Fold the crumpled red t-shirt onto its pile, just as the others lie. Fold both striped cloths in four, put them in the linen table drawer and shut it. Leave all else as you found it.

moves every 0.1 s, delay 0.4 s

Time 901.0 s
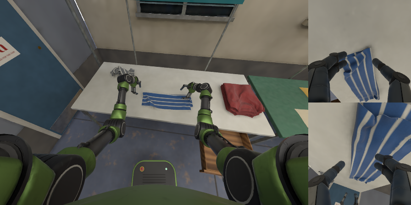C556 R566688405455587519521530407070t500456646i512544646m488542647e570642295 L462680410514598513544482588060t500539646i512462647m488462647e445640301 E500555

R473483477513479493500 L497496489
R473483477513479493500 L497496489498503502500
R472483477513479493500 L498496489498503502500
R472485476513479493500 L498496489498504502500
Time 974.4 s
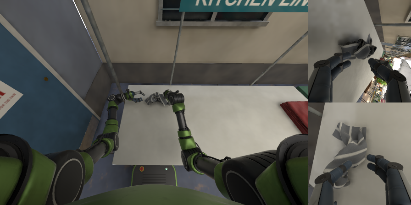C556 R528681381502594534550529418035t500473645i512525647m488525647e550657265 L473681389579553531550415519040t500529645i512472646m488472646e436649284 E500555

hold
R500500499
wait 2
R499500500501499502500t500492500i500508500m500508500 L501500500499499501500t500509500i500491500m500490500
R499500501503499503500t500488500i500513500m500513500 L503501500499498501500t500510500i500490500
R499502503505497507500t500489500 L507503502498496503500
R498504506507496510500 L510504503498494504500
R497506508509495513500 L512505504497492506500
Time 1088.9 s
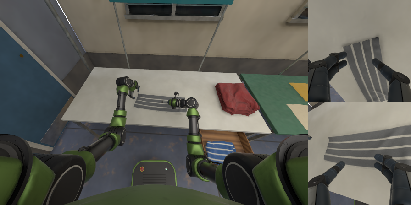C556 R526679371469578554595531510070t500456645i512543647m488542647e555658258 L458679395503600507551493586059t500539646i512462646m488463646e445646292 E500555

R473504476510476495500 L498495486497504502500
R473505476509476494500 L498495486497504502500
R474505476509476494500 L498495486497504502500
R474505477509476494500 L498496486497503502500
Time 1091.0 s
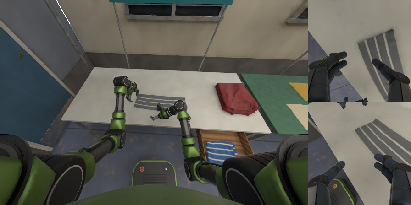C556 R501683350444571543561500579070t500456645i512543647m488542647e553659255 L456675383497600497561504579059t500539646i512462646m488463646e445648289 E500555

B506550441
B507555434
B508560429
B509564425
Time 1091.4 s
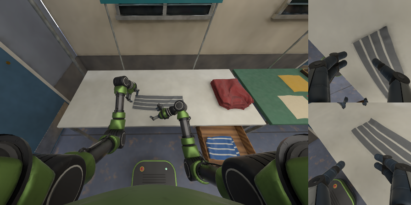C556 R500683350444571543561500579070t500456645i512543647m488542647e552659255 L456675383497600497561504579059t500539646i512462646m488463646e444648289 E500555

B509567421
B510568419
B510569418
B510569418
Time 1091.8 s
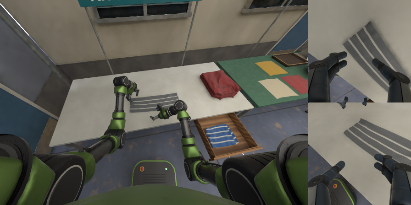C556 R500683350444571543561500579070t500456645i512543647m488542647e552659255 L456675383498600497561504579059t500539646i512462646m488463646e444648289 E500555

B509567420
B509564423
B509561427
B508557432
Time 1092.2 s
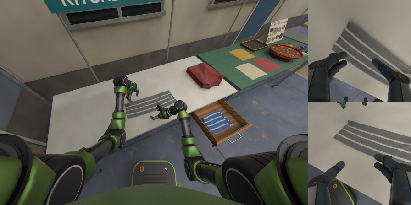C555 R501683350444571543561500579070t500456645i512543647m488542647e553659256 L457675383498600497561504579059t500539646i512462646m488463646e445648290 E500555

B506552439
B505546447
B504539455
B503531463
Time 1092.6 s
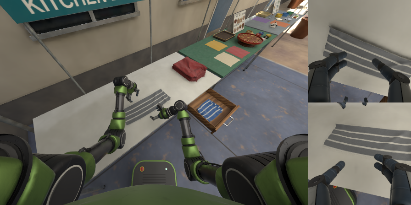C556 R501683350444571543561500579070t500456645i512543647m488542647e553659255 L457675383498600497561504579059t500539646i512462646m488463646e446648290 E500555

B502523472
B502515482
hold
hold
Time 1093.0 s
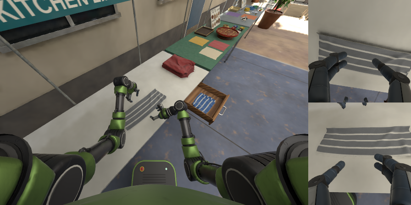C556 R501683350444571543561500579070t500456645i512543647m488542647e554659255 L457675383498600497561504579059t500539646i512462646m488463646e446648289 E500555

L501499499
hold
hold
hold
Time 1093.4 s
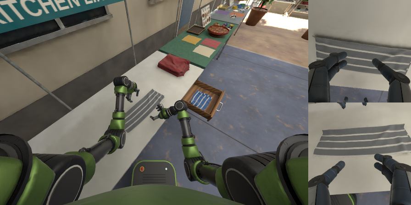C556 R501683349444571543561500579070t500456645i512543647m488542647e554659255 L457675383498600497561504579059t500539646i512462646m488463646e446648289 E500555

hold
hold
hold
L501503499
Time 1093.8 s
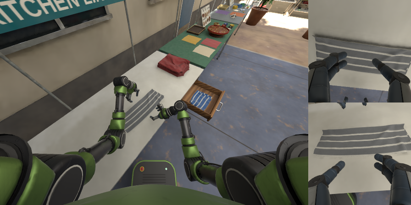C556 R501683350444571543561500579070t500456645i512543647m488542647e553659255 L456675383498600497561504579059t500539646i512462646m488463646e445648289 E500555

L502508500
L503516501500501500500
L505523502
L506531502500502500500
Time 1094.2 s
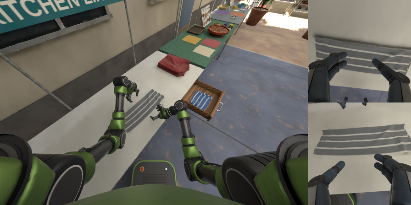C556 R501683350444571543561500579070t500456645i512543647m488542647e553659255 L456675383498600497561504579059t500539646i512462646m488463646e445648289 E500555

L508537503
L508540503501502500500
L508541504501502500500
L507538503
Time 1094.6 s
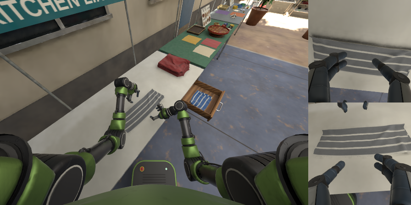C556 R501683350444571543561500579070t500456645i512543647m488542647e553659255 L457679383498600497562504579059t500539646i512462646m488463646e445648288 E500555

L506535502
L504529501500501500500
L503523500
L501517500
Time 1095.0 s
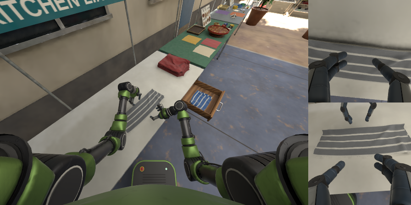C556 R501683350444571543561500579070t500456645i512543647m488542647e553659255 L460692384498600497563504577059t500539646i512462646m488463646e446649287 E500555

L501513500
L500509499
L500506499
hold
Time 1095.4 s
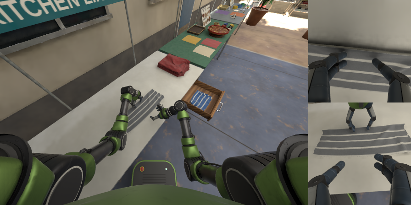C556 R501683350444571543561500579070t500456645i512543647m488542647e553659255 L461702385498600497564504577059t500539646i512462646m488463646e446648287 E500555

hold
L500501499
hold
Lt500501500i500499501
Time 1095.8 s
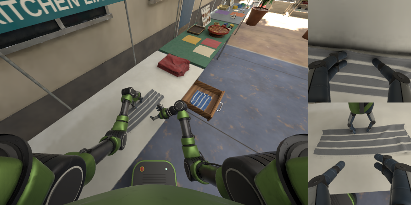C556 R501683350444571543561500579070t500456645i512543647m488542647e553659255 L461705385497600497564504576059t500539646i512462646m488463646e446648287 E500555

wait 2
Lt500495500i500505500m500505500
hold
Lt500495500i500505500m500505500
Lt500495500i500505500m500505500
Lt500495500i500505500m500505500
Lt500495500i500505500m500505500
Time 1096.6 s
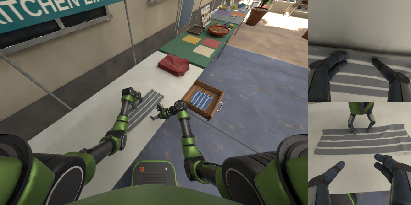C556 R501683350444571543561500579070t500456645i512543647m488542647e553659255 L461706386498600497564504576056t500537646i512464647m488465646e446648287 E500555

Lt500495500i500506500m500505500
Lt500495500i500506500m500505500
Lt500495500i500506500m500505500
Lt500495500i500506500m500505500
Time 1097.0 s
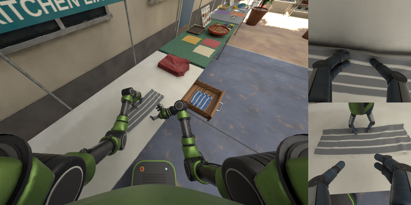C556 R501683350444571543561500579070t500456645i512543647m488542647e553659255 L461706386498600497564504576045t500532646i512469647m488470646e446648287 E500555

Lt500495500i500506500m500505500
Lt500495500i500506500m500505500
Lt500495500i500506499m500505500
Lt500495500i500506499m500505500
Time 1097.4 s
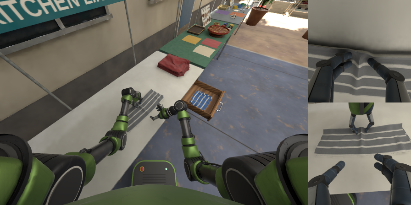C556 R501683350444571543561500579070t500456645i512543647m488542647e553659255 L461706386498600497564504576034t500527646i512475647m488476646e446648287 E500555

Lt500495500i500506500m500505500
Lt500495500i500505500m500505500
Lt500495500i500505500m500505500
Lt500495500i500506500m500505500
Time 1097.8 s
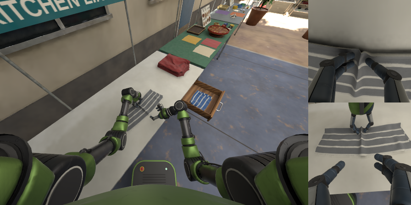C556 R501683350444571543561500579070t500456645i512543647m488542647e553659255 L461706386498600497564504576023t500521646i512481647m488482646e446648287 E500555

Lt500495500m500505500
Lt500494500i500506500m500505500
Lt500493499i500507499m500506499
Lt500498499i500507499m500507499
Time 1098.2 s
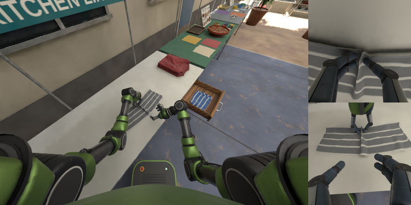C556 R501683350444571543561500579070t500456645i512543647m488542647e553659255 L461706386498600497564504576012t500516646i512487647m488487647e446648287 E500555

Li500508499
Lt500495498i500503498m500502499
Lt500482493i500512494m500511495
Lt500471484i500520488m500520489
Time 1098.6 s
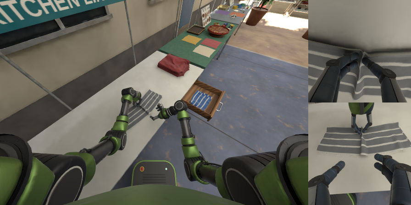C556 R501683350444571543561500579070t500456645i512543647m488542647e553659255 L461706386498600497564504576007t500514647i512490648m488490647e446648288 E500555

Lt500468479i500526485m500525486
hold
Lm500524487
hold
hold
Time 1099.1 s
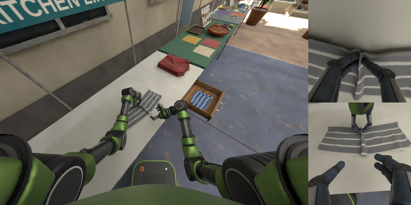C556 R501683350444571543561500579070t500456645i512543647m488542647e553659255 L461706386498600497564504576000t500510645i512493646m488493646e446648288 E500555

R501502499501500501500 L500499499
R501504499502500502500 L500496499
R503509499503501504500 L500491499
R504512498505501506500 L500486499
R506517498506502508500 L500481499
R508520497508502509500 L500478499
R508523497508502510500 L500475499
R508523498509502510500 L500475499
